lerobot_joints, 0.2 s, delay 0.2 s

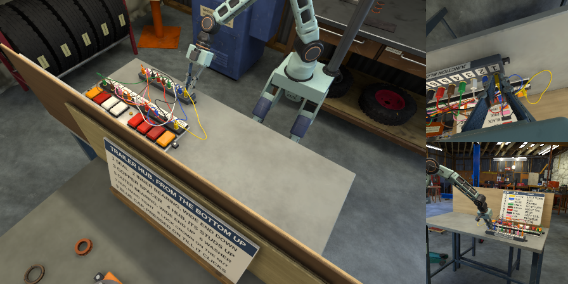R joints 45 23 -5 107 52 36 -87, 498 -353 66, 59 -2 -81, 3 100 0, 11. Torso joints 242. Base. Camera 1153 202 836, -50 -31 -81, -56 83 3
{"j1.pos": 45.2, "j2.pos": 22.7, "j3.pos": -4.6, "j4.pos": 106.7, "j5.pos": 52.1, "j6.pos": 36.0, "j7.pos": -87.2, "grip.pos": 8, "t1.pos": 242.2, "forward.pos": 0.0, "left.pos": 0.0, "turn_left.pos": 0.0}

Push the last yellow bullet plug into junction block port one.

{"j1.pos": 44.5, "j2.pos": 24.5, "j3.pos": -4.9, "j4.pos": 106.6, "j5.pos": 51.0, "j6.pos": 35.5, "j7.pos": -86.0, "grip.pos": 0, "t1.pos": 241.3, "forward.pos": 0.0, "left.pos": -0.2, "turn_left.pos": 0.0}
